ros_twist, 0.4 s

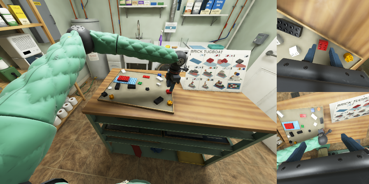R 787 -209 487, 0 0 -100, 0 -100 0, 110. L 682 -179 60, 0 0 -100, -99 -15 0, 41. Camera 149 4 469, 75 6 -65, 8 -100 0

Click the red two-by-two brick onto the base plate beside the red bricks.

right_twist: {linear: {x: 0.000, y: -0.001, z: 0.000}, angular: {x: 0.00, y: 0.00, z: 0.00}}
right_gripper: {position: 0.110}
left_twist: {linear: {x: -0.001, y: -0.001, z: -0.047}, angular: {x: 0.00, y: 0.00, z: 0.00}}
left_gripper: {position: 0.041}
